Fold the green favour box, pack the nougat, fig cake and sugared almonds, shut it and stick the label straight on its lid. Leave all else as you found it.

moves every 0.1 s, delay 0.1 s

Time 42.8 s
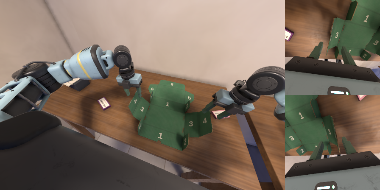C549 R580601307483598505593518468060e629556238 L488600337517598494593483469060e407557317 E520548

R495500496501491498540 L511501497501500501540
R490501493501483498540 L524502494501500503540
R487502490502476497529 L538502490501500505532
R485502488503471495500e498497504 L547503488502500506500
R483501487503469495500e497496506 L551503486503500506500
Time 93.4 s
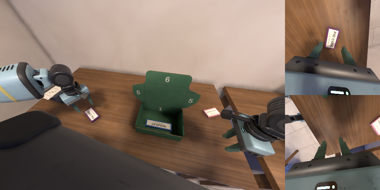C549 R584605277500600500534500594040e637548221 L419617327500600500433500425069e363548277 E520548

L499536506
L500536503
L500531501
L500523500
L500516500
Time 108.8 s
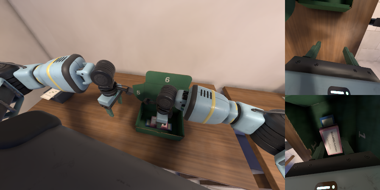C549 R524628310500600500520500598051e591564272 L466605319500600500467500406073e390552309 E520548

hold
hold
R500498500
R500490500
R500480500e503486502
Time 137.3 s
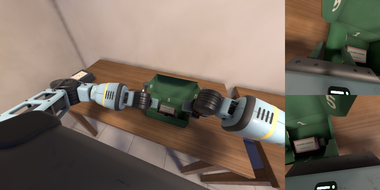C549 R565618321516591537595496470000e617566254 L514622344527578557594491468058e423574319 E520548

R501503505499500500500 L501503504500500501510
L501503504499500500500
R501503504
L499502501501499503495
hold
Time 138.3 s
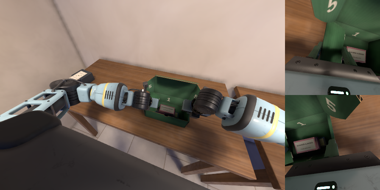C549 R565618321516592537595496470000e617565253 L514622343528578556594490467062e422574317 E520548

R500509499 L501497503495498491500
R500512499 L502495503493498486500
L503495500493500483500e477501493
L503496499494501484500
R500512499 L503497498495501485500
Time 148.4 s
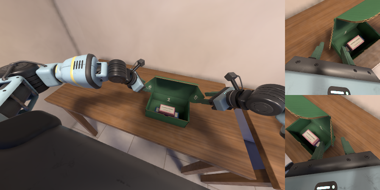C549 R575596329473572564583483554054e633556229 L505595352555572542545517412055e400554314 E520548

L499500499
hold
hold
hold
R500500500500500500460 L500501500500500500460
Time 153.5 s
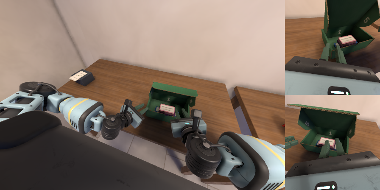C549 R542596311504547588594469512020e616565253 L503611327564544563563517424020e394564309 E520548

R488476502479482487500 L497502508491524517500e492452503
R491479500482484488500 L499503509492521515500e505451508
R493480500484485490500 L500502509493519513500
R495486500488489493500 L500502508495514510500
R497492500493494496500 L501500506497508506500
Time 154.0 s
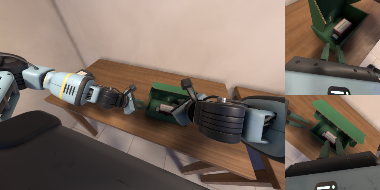C549 R537584312494574567576460551020e615544258 L502612332567568528523517404020e397538313 E520548

R498496500495496497500 L501501503498505504500
R499496500496497497500 L501501502499505503500
R499496500496497497500 L501501503499504503500
R499496501497497498500 L500501504498504503500
R499496501497497498500 L501502502498505504500
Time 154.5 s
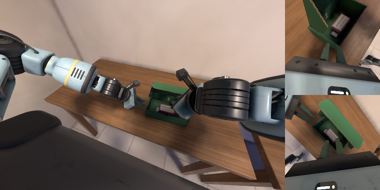C549 R536581312495580560570460560020e613541259 L502612334565573519512515402020e404528315 E520548

R499496500496497498500 L501501502498504504500
R499496500496496497500 L500500504499504504500e522479501
R499496500496496497500 L499501505499504504500e512487500
R499495501497497498500 L500501504498504503500e508496501
R499495502496496497500 L502501504498505504500e500505502
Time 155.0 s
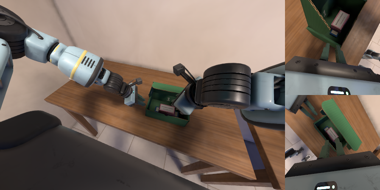C549 R535579312495584554564461567020e612537260 L502612336561578512503513401020e413518315 E520548

R499493503493494495500 L503500506498509505500e494518504
R500494504491492494500 L502503506496511507500e493526506
R499491505491492494500 L502500508496512507500
R500493505491492494500 L502502507496512508500
R503488518491491494500 L503500508497512508500
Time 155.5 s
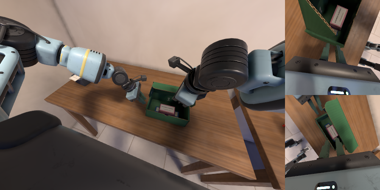C549 R535576314497591541551466579020e607532263 L504613340553585497485506401020e413529318 E520548

R507486535489490493500 L503501508497512508500
R510489546489490493500 L501501506497508505500
R511494548490490493500
R510498539493492494500e472494514 L500500501
R508498526496495496500
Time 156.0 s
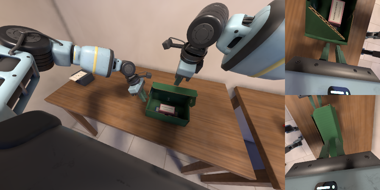C549 R539570335504597522532478592020e592529271 L504613343544589487471500404020e417532320 E520548

R505499514498498498500
R502500505
hold
hold
R499507497501500500536 L506508498500500500540
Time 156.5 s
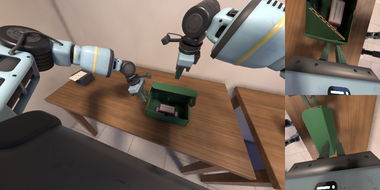C549 R541570340506598519529480594020e589528273 L504613343544589487471500404020e417532320 E520548

R497515493 L511516497500500500540
R497521491 L509519497500500500540
R498522491 L503515499500500500539
R497524490 L499511500
R497526491
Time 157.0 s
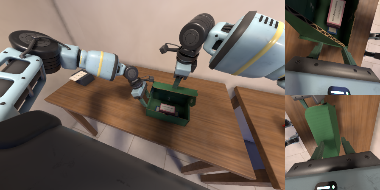C549 R539579336505598520529479594056e593534273 L508618342545588487471501404076e420536322 E520548

R497526492
R497526492e504510499
R497527494e502509500
R498534496
R499543498
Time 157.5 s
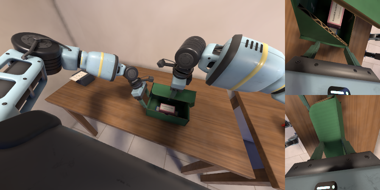C549 R538589332506597523529476593055e596539273 L508619344545588488472501404079e421537323 E520548

R501543502
R500531502501500500500
R500527499505500498500
R500524498510500497497
R499521497513501496508
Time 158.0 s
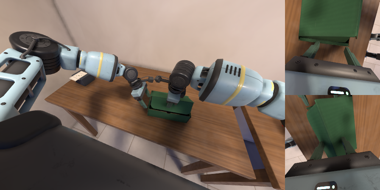C549 R537607330508596526528473592057e597548272 L508619343546588489472503404081e420536322 E520548

R498514495510501497510
R497508492
R497503489494500502490e501498500
R496501487487500504500e499497501
R496504489484500505500
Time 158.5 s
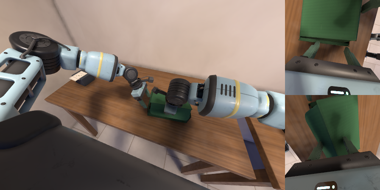C549 R536612324509595530528468591057e598549271 L508619343546588489472503404080e420536322 E520548

R496510491484499505500
R498516494489499504500
R499517497495500502500
R500516499496500501500
R500513500496500501500
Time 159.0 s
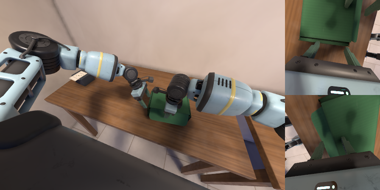C549 R535618320503599512529488595056e596553271 L508619343546588489472503404080e420536322 E520548

R500509500497500501500
hold
hold
hold
R500499500 L498502498
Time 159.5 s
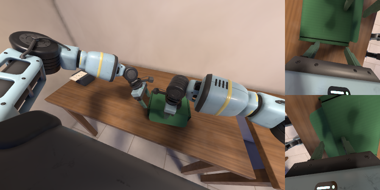C549 R535619321503599510529490595056e596554272 L508619343546588489472503404080e420536322 E520548

R500488501 L499496499497499503500
R500473503 L501495501498495502500
R500463505e500478501 L504495505499492501500
R499460510502498500500e497475502 L505498508499494501500
R499461517504497499500 L505500512500498500500
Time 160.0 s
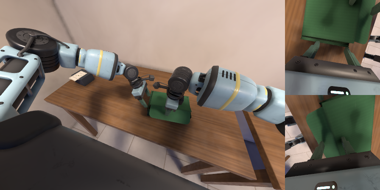C549 R534607322502600509528491595056e596546272 L509617344545589491479500402080e422534322 E520548

R498462521505497499500 L504504509
R498462522504497499500 L502507504
R498462521504497499500 L501507501
R499465520504497499500 L499508500
R499474516504497499500 L499510500
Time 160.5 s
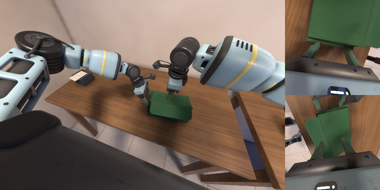C549 R533586333503598517523483596056e590536274 L510618347545589492480501402080e423536322 E520548

R500484511 L499512500
R500493506
hold
hold
hold
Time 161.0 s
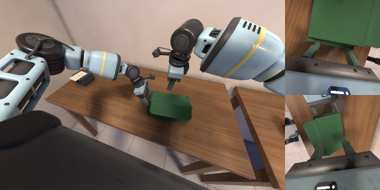C549 R533579337504598520520480596056e588534275 L511618347546588491480501402080e423537323 E520548

hold
R501501502
R501502503
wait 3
R498504491499500500534e504497498
R496508479498500500500
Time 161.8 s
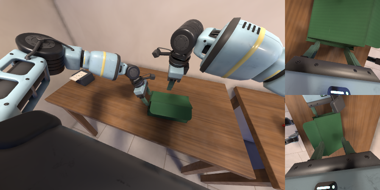C549 R533580337504598520521480596057e589533275 L511618347546588491480501402080e423537322 E520548

R493511466496500501500
R490514457495500501500
R490516453494500501500e513506494
R490517452494500501500e513507494
R489518452494500502500e509508496
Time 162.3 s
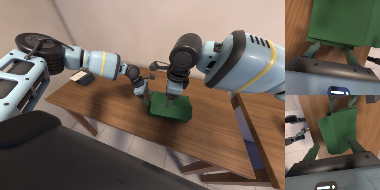C549 R529587315503599512521487597090e596536272 L511619347546588491480501402080e423537323 E520548

R490522454493500502500e508512497
R492532463493500501500e504517499
R494543473494500501500
R496544486495500501500
R499540496
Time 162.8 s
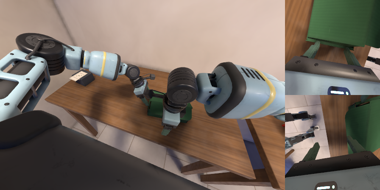C549 R524604294500600502521498598090e598547271 L511619347546588491480501402080e423537323 E520548

R501527504
R502514510
R503505516
R504500520501500500500
R505500522503500500500
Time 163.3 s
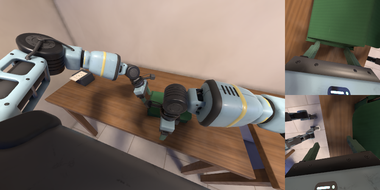C549 R525613298500600501521499598089e597552271 L511619347546588491480501402080e423537323 E520548

R505503523505500499500
R505505524506500499500e497497502
R506505526506500499500
R506504528507500498500
R506504528508500498500
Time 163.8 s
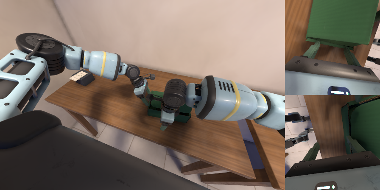C549 R528615310502599510521490597089e596551272 L511619347546588491480501402080e423537323 E520548

R506503528509500498500
R506503526509501498500
R504504520507500498500
R503503513505500499500
R499500498499500501500
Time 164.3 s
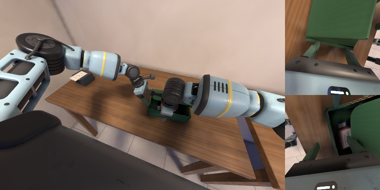C549 R530616322505597525520474595089e595551273 L511619347546588491480501402080e423537323 E520548

R496496485494500502500
R495491477491500502500e503493499
R495485475490500502500
R495479477491499501500
R496475479493499501500
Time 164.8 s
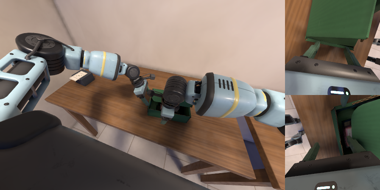C549 R528610312503599514521486597089e596548272 L511618347546588491480501402080e423537323 E520548

R496474480
R496476481499500500500
R497480482502500500500
R497483485503500499500
R499490492502500499500
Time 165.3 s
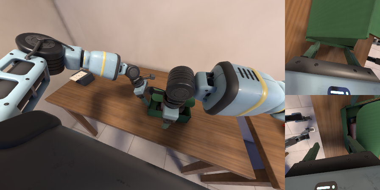C549 R526598302502599512521487597090e598541271 L511618347546588491480501402080e423537323 E520548

hold
R500501501
hold
hold
hold
R503495513501500500466e499493500
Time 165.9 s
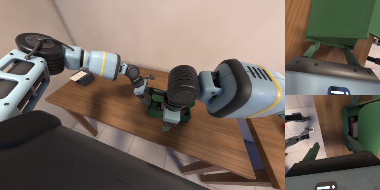C549 R526596300503599514521486597090e598541271 L511618347546588491480501402080e423537322 E520548

R506488526502500500500
R509482539503500500500
R511479547503500499500
R511485548503500499500
R510494545503500499500
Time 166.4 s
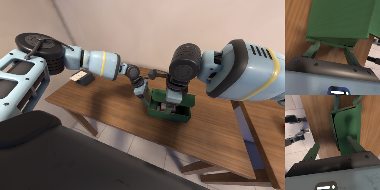C549 R530587320504598518520482596087e595536272 L511618347546588491480501402080e423537322 E520548

R509505540
R507513534e489505506
R505518521501500500500
R502519509
R501519504
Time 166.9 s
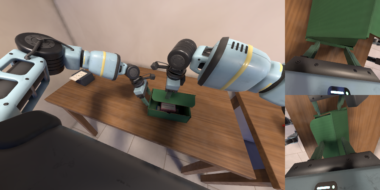C549 R533593334504598520520480596056e591540274 L511618347546588491480501402080e423537322 E520548

R501517504
R501520505
R502522506
R501523506
R501521505
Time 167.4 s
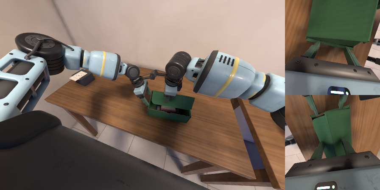C549 R533603335504598520520480596056e590545275 L510618347546588491480501402080e423537323 E520548

R501513504
hold
hold
hold
R500506502502500500500
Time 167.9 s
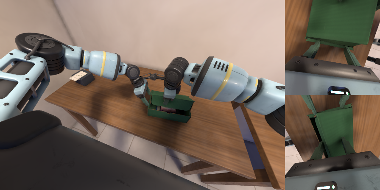C549 R533606336504598520520480596056e590547275 L511618347546588491480501402080e423537323 E520548

R500512502504500499500
R500514501507500498500e504502498
R500512500511501498500e507500497
R499510499513501498500
R499509497510500498500
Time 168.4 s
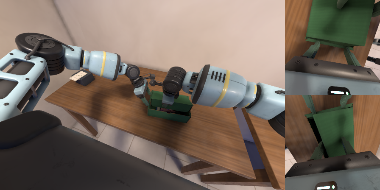C549 R533611335507594534520465592056e593549274 L511618347546588491480501402080e423537323 E520548

R499504494496500501500
R498499491484500504500
R497500487485500504500
R496504485492500502500
R497508488493500501500
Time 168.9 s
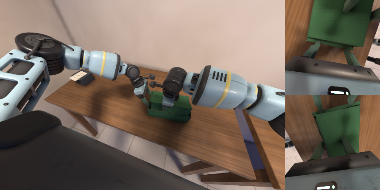C549 R531612329504598521521479595056e593549274 L511618347546588491480501402080e423537322 E520548

R499511494492500502500
R499513497494500501500
R499514498
R500514499497500501500
R500512500496500502500
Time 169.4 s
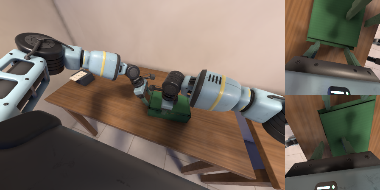C549 R531618326503599513521487597056e591553274 L511618347546588491480501402080e423537322 E520548

R500509501496500501500e497502501
R500508501
R500505502498500500500
hold
hold
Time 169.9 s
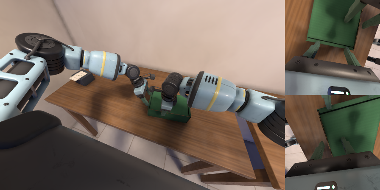C549 R531620326502600509521491597055e590554275 L511618347546588491480501402080e423537323 E520548

R501491501500500501460 L495501501499500502460e500493499
R504479502500500501460 L490490503501500503460e493488497
R519473505500502503460 L482480508509502502460e481486494
R535477504500504505500 L471479512517504502461e468488490
R546485506500506506500 L464486516523505503500e464492488
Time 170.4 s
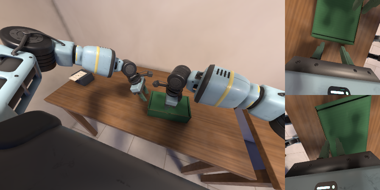C549 R539611327498600509524492597008e597550271 L502612350543590501477512404036e415532319 E520548

R550492508500507507500 L461490520526505504500e462498486
R552497508500507507500 L460493520527506504500e460505484
R553495508501507507500 L461490521528506503500e458510481
R552495507501507507500 L461489520528506503500
R552495507501507507500 L463489519527506503500
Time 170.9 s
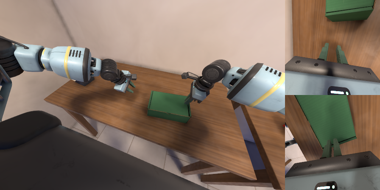C549 R567607331486598510538496593008e614550259 L480606360539582542465555424026e392534309 E520548

R551495507500506507500e516501482 L470491515522505503500
R549496507500506507500e512500486 L479495511516503503500
R537497506500505505500e507500492 L490497506509502501500
R525500503500504503500
R511499502
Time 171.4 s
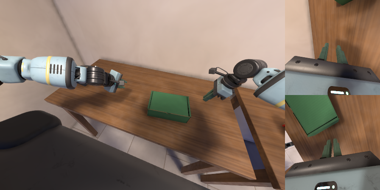C549 R589605335476596513547500588008e620551252 L470603365539571559459571442026e383538303 E520548

hold
R500501500500500500500
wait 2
B500502500
B500505501
B500508502
